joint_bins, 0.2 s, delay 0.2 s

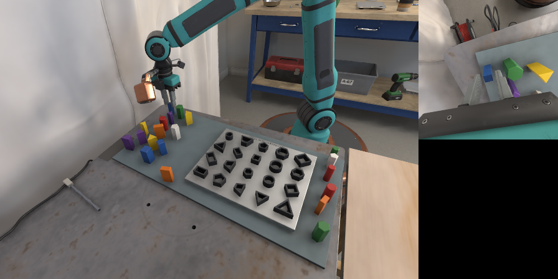R joints 45 11 104 0 65 -51, 535 -478 798, 0 0 -100, -9 100 0, 29. Camera 1021 135 1244, -58 -49 -65, -61 79 -6

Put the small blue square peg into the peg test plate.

128 128 128 128 128 128 66
